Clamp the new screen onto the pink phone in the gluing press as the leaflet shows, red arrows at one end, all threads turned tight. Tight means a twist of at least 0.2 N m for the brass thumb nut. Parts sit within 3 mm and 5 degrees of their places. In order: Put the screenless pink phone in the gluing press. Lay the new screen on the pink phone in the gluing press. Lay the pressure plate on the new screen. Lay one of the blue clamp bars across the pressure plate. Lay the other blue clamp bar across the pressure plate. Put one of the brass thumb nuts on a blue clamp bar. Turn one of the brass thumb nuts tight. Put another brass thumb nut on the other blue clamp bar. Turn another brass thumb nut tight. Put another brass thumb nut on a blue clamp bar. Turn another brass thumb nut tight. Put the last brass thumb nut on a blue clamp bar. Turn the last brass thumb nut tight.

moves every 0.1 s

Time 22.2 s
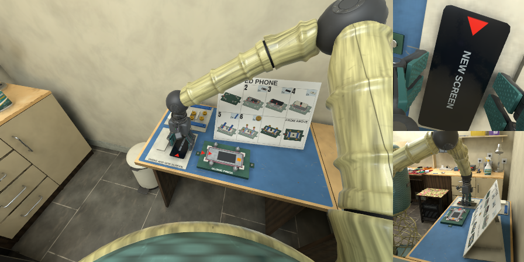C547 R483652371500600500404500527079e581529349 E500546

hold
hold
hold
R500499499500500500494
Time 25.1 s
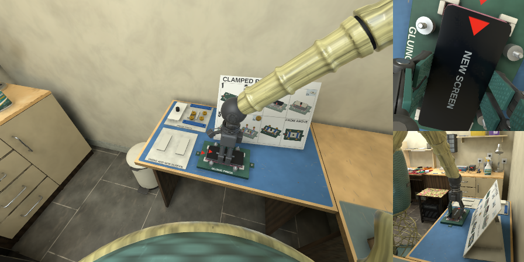C547 R531647353500600500525500597070e608502324 E500546

R499499500
hold
hold
R499500500
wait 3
R500501500
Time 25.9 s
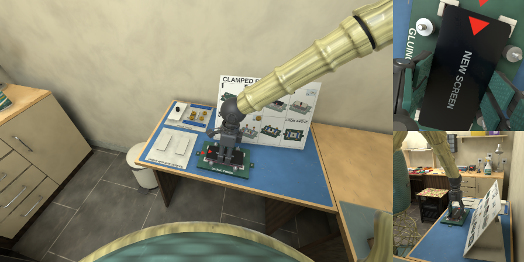C547 R530647354500600500525500597070e607502324 E500546

R500502500
R500503500
R500504500
R499504500
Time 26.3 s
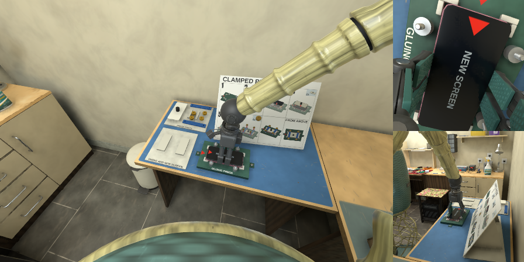C547 R530649354500600500525500597070e607503324 E500546

hold
R500501499
R500500499500500500510
R500500499500500500503
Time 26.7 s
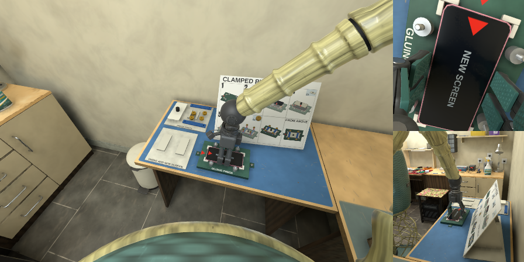C547 R530649354500600500525500597079e606503325 E500546

hold
hold
hold
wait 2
R500492500
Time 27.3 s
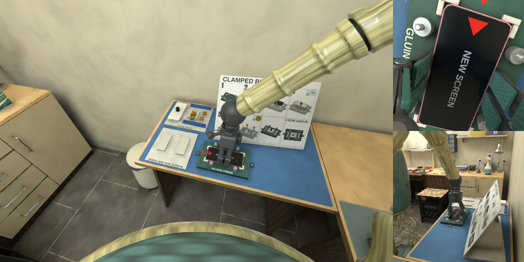C547 R530649353500600500525500597073e606503325 E500546

R500485500
R500482500e509494490
R498482502500499500463e508495491
R489479509e501495495
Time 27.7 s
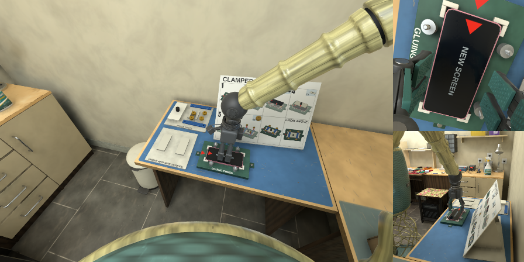C547 R530641354500600500524500597064e609500321 E500546

R478476517500500500500e491496501
R467482526e478500513
R458491533e468506522
R455498539e463511527
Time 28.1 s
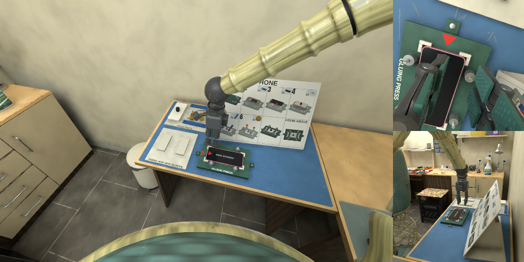C547 R514635366500600500524500597036e601500325 E500546

R457499542500501500500e464514526
R461499545e467517525
R464499547e469519524
R466499550e470521523
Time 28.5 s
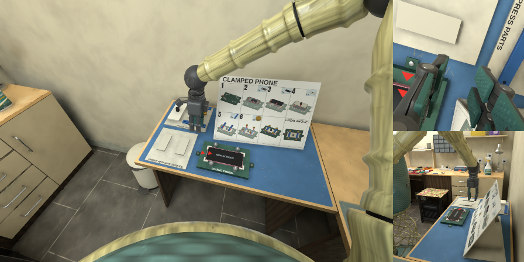C547 R497634386500600499525501597036e586508336 E500546

R468500552e470522522
R471500553e470524521
R472499554e470525519
R473499554501501500500e469527518
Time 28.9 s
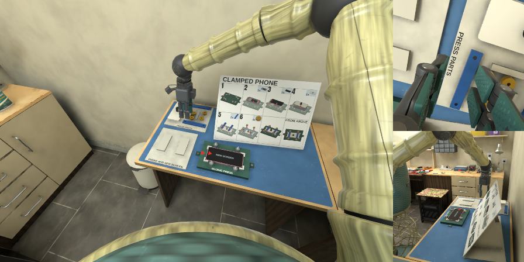C547 R484634408500600499525501597036e572518346 E500546

R474500554e467529518
R475502551e466529516
R477504547e466530514
R483508537e473528511
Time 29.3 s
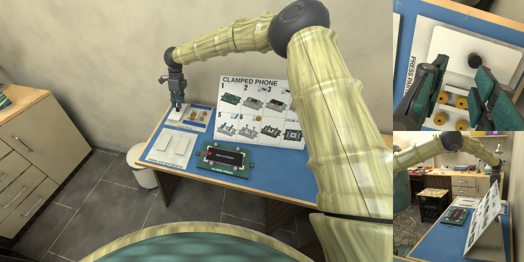C547 R474635429500600498526502597036e557532353 E500546

R489511525
R495508512
hold
hold
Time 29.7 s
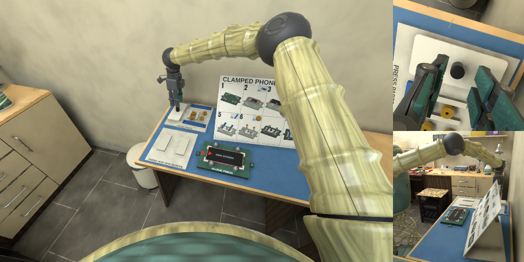C547 R471637433500600499526501597036e552538355 E500546

hold
hold
hold
R501500500
hold
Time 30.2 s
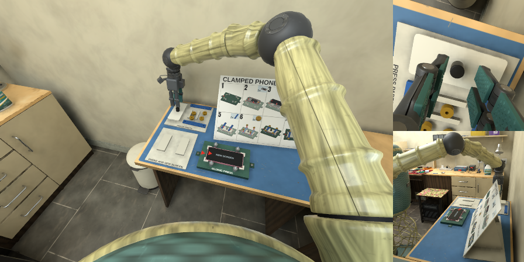C547 R472637433500600500526500597036e552538355 E500546

hold
hold
R500510499
R500519498500501500500
R500521498
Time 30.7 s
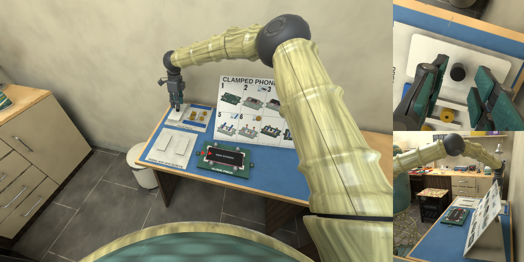C547 R472642433500600499527501596036e552539355 E500546

R500516500
R500512500
R500508500
hold
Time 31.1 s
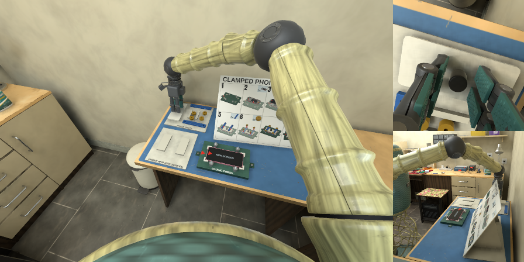C547 R472647433500600499527501596036e551542356 E500546

R500500499501500500476
hold
hold
hold
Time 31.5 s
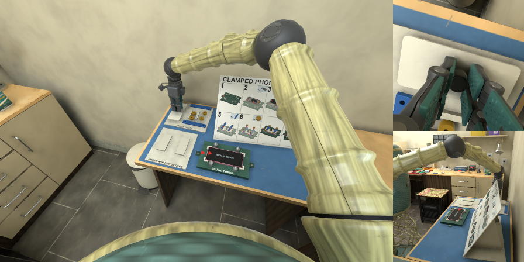C547 R472647433500600500527500596019e551542356 E500546

hold
R500500500
R500500500499500500492
hold
hold
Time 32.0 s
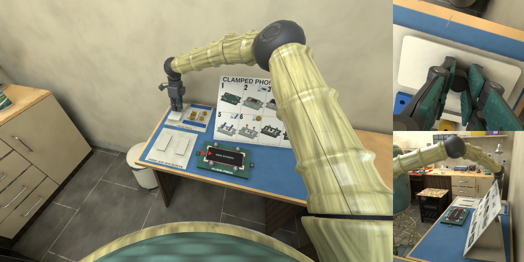C547 R472647433500600500527500596018e551542356 E500546

R500494500
R500485499
R502472492500503500500e510481494
R506465482500508500500
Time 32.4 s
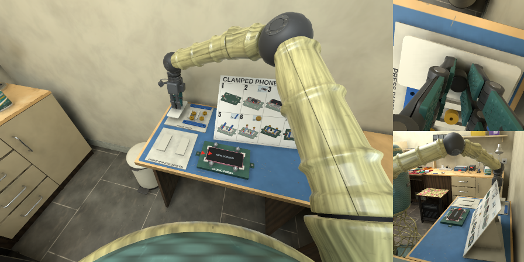C547 R473640430500600500530500595018e553538355 E500546

R512469466500515500500
R516480450500522500500
R518490441500525500500e523453476
R520496439499526500500e520457475
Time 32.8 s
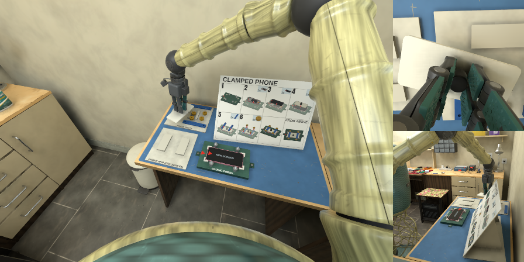C547 R480632409499600501559499581018e562518346 E500546

R521500439499527500500e514459474
R521500440499528500500e509459472
R524499440499528500500e506459470
R529499442499528499500e504460468
